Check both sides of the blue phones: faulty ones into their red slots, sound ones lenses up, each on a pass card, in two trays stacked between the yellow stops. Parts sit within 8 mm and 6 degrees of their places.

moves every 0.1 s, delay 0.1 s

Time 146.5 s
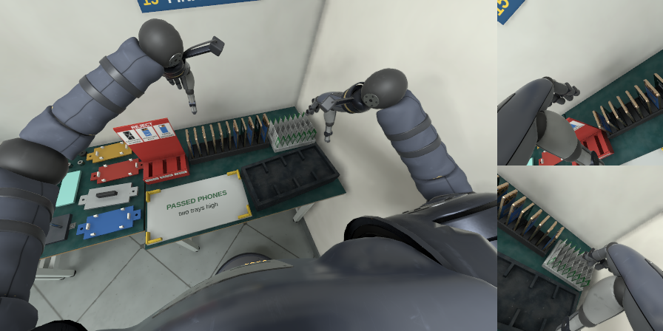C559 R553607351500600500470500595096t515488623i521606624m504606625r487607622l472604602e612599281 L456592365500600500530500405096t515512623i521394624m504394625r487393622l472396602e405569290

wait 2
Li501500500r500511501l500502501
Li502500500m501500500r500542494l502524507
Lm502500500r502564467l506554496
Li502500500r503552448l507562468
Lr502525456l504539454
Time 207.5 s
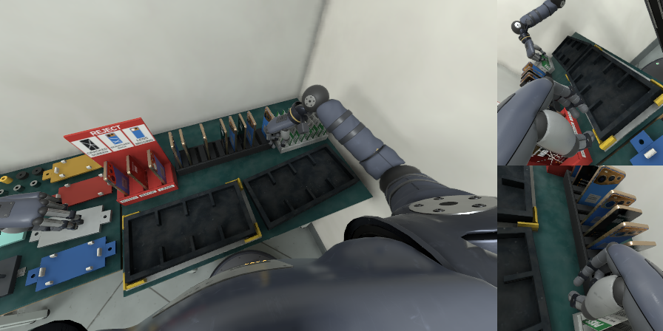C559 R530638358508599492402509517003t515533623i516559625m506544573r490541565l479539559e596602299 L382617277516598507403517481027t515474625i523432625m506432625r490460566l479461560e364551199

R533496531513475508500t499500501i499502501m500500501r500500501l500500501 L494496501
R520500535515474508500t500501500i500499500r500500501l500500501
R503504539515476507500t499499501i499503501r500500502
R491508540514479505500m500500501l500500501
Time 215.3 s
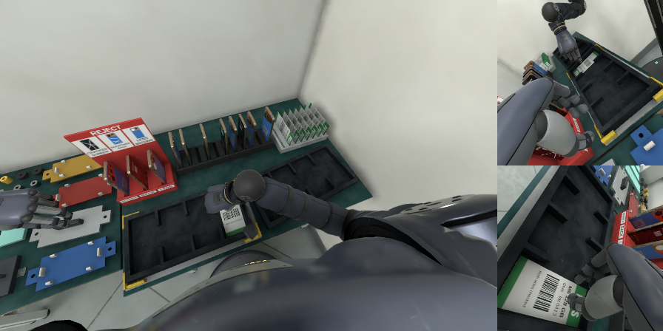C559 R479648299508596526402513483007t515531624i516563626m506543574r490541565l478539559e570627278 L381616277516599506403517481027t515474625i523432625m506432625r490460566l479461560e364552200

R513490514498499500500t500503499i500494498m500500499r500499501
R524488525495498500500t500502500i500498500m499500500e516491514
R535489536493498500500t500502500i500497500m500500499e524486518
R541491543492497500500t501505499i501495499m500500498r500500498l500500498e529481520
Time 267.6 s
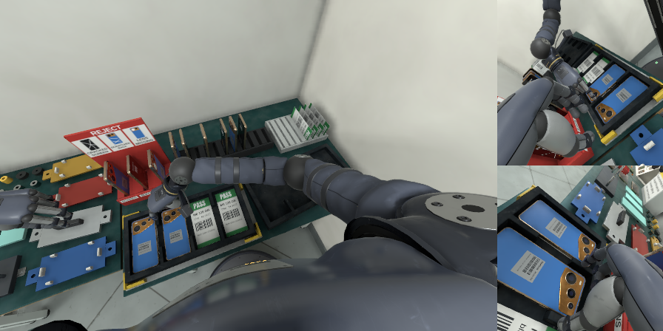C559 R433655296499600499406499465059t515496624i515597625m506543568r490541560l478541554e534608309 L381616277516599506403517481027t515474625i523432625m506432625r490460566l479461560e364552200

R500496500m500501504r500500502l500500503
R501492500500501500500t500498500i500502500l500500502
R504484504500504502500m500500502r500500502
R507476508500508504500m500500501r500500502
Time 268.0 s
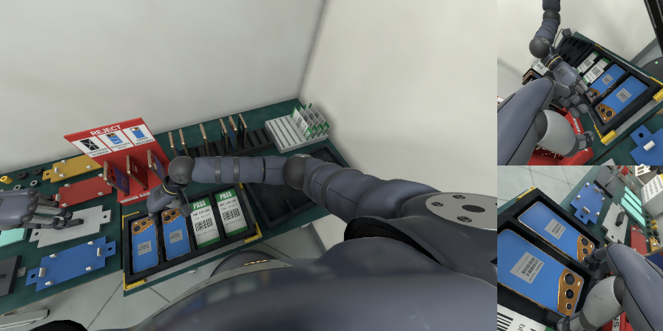C559 R433653296499600499406499466061t515495624i515598625m506544573r490541563l478540557e535607310 L381616277516599506403517481027t515474625i523432625m506432625r490460566l479461560e364552200

R513472514501514507500r500500502l501500501
R519472521501521510500r500500502
R524472527501527513500l501500501
R526471529500529514500r500499501
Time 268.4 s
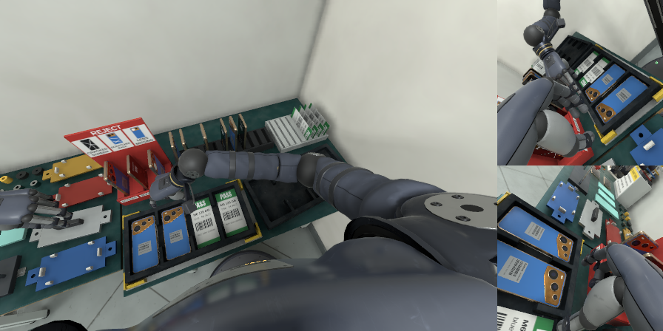C559 R439641304487599502401487490062t515494624i515599625m506543574r490541565l479540559e550610310 L381616277516599506403517481027t515474625i523432625m506432625r490460566l479461560e364552200

R526471529498529513500r500499501l500499501
R524472530497529512500
R524473530495529511500
R525474531494529510500
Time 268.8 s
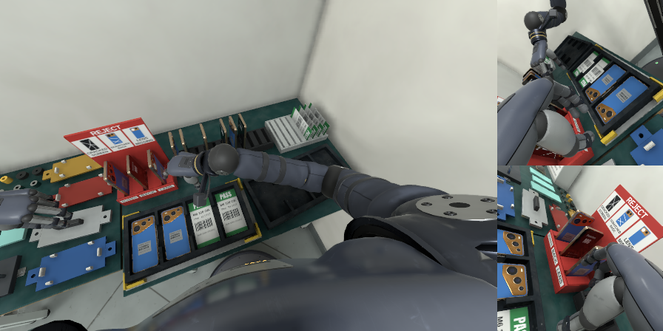C559 R449628317470595508411469532062t515494624i515599625m506543574r490540566l478539560e562616301 L381616277516599506403517481027t515474625i523432625m506432625r490460566l479461560e364552200

R526478532493529509500
R526483534491529507500
R527490535489529504500
R527497537489528501500e494503497
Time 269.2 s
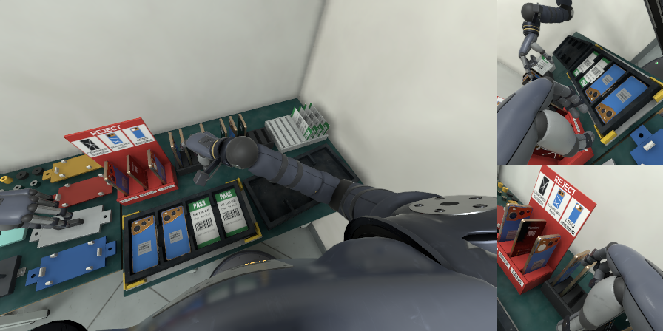C559 R460619331463592511437466570062t515494624i515599625m506543574r490540566l478539560e564620295 L380616277516599506403517481027t515474625i523432625m506432625r490460566l479461560e364552200

R527501538489525498500
R529501540490520495500
R531501543491513491500
R533502547492507488500
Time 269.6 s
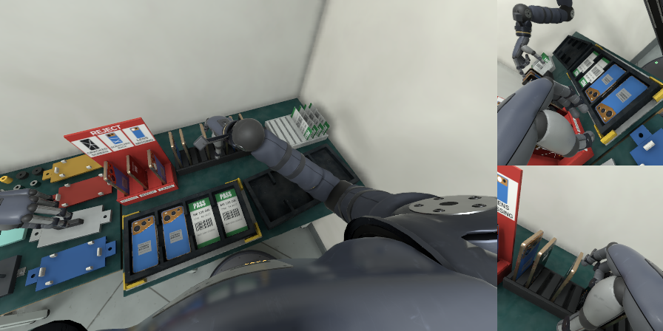C559 R472619347470595508463481591062t515494624i515599625m506543574r490540566l478539560e562618299 L381616277516599506403517481027t515474625i523432625m506432625r490460566l479461560e364552200

R533502547493503486500
R532501545494501487500
R529500541496500490500
R525501535497500493500
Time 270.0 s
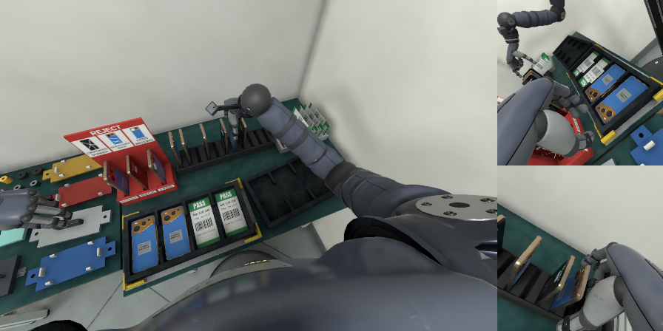C559 R487620367488599499465497594062t515494624i515599625m506543574r490540566l478539560e564609310 L381616277516599506403517481027t515474625i523432625m506432625r490460566l479461560e364552200

R518500524499500496500
R511500513
R504500505
hold
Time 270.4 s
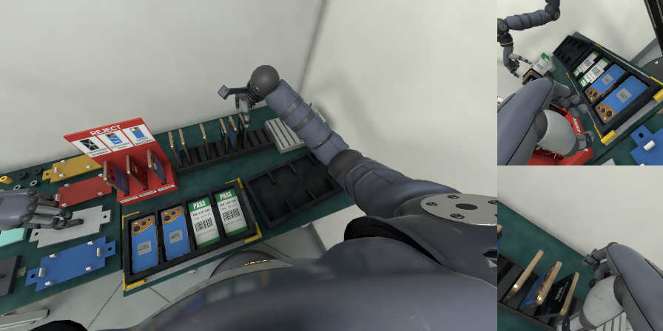C559 R493620376493600497465500594062t515494624i515599625m506543574r490540566l478539560e565606312 L381616277516599506403517481027t515474625i523432625m506432625r490460566l479461560e364552200

hold
hold
R500505499
R499510499
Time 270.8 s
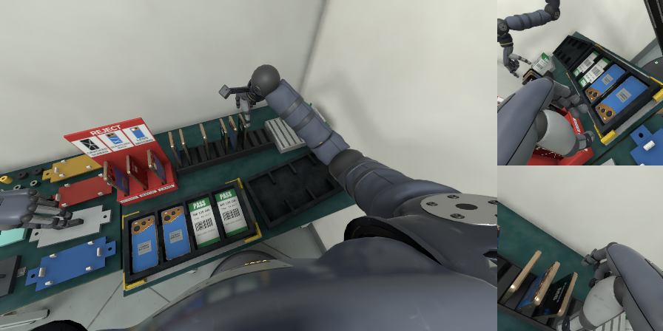C559 R493621376493600498465500594062t515494624i515599625m506543574r490540566l478539560e565606312 L381616277516599506403517481027t515474625i523432625m506432625r490460566l479461560e364552200

R499516499500500499500
R498520500t500505500i500495500
R499519500t500506500
R499514499i500495500
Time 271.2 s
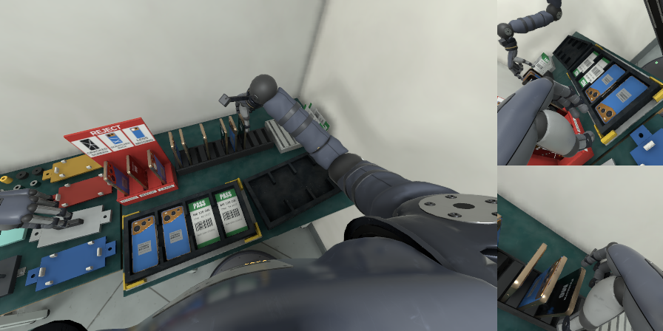C559 R493629376494600497465500594056t515498624i515595626m506543574r490540566l478539560e565609310 L381616277516599506403517481027t515474625i523432625m506432625r490460566l479461560e364552200

Rt500505500i500495500
R500502500t500506500i500495500
Rt500506500i500495500
hold
Rt500513501i500487501m500500497r500501498l501501498
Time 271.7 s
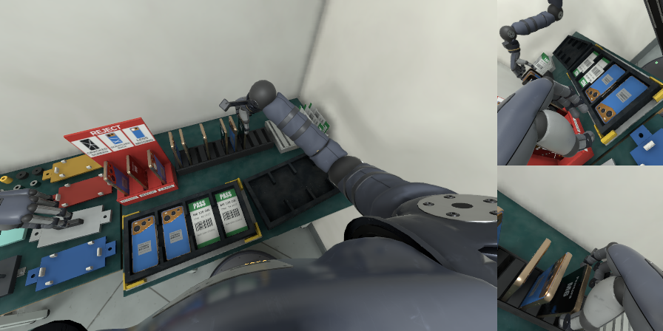C559 R493630376494600498465500594050t515502624i515592625m506543574r490540566l478539560e565609309 L381616277516599506403517481027t515474625i523432625m506432625r490460566l479461560e364552200

Rt501521500i501479500r500500497
Rt501523500i501477500m500500497l501500497
Rt501524499i501476499m500500497r500500497l501500497
R500499500m500500497r500500497
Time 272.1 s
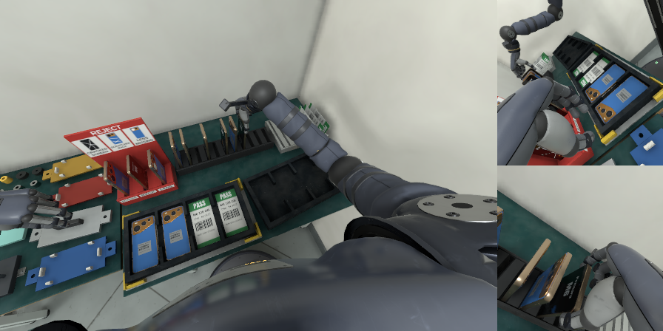C559 R493630376494600498465500594048t515504625i515590626m506544571r490540563l479539557e565609309 L381616277516599506403517481027t515474625i523432625m506432625r490460566l479461560e364552200

R501497500m500500497r500500497l500500498
R501492500m500500497r500500497l500500498
R501482500
R502473499m500500497r500501497l500501498
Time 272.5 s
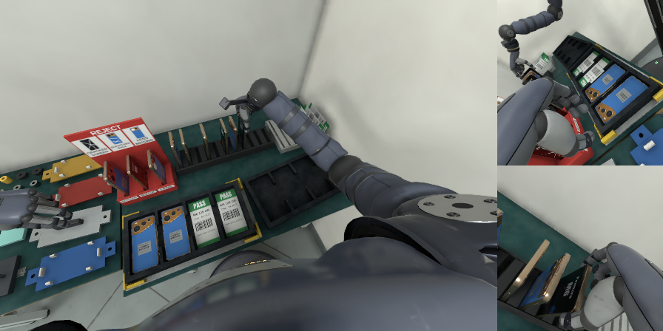C559 R493627376494600498465500594048t515504625i515590626m506544567r490540559l479540554e565608310 L381616277516599506403517481027t515474625i523432625m506432625r490460566l479461560e364552200

R504470494
R507472487m500500497l500501498e508492505
R511480475
R514490463500499500500m500501498r500501499l500501499
